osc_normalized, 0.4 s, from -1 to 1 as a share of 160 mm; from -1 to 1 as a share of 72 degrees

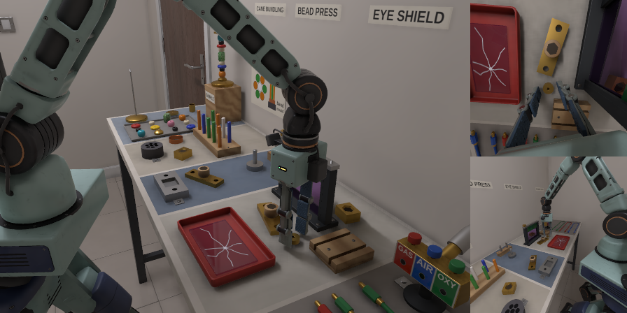R 522 -5 33, 0 0 -100, 72 70 0, 42. Base. Camera 399 -592 461, 1 91 -41, 100 -2 -1

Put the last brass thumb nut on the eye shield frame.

[0.001, 0.000, -0.047, 0.000, 0.000, 0.000, 0.39, 0.000, 0.000, 0.000]
